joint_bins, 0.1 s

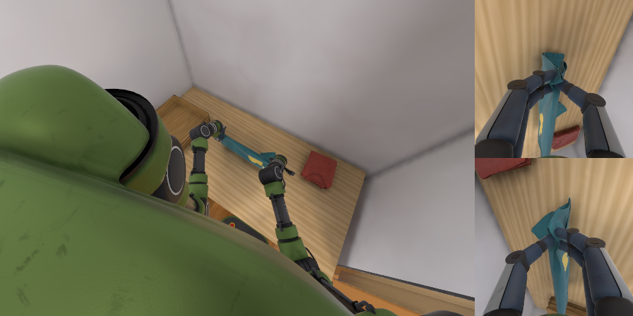R joints -45 0 99 -47 -59 -124, 494 48 171, 35 -1 -94, -94 1 -35, 0, tips 0 -6 146, 12 9 146, -12 10 147. L joints 35 -7 107 40 -52 133, 497 415 171, 34 0 -94, 94 -1 34, 0, tips 0 9 145, 12 -4 146, -12 -4 146. Torso joints 774. Base. Camera 85 36 960, 38 25 -89, 55 -84 0

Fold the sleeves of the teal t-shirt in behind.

124 124 127 124 128 136 0 128 128 128 128 128 128 128 128 128 132 124 127 134 129 119 1 128 128 128 128 128 128 128 128 128 128 128 128 128
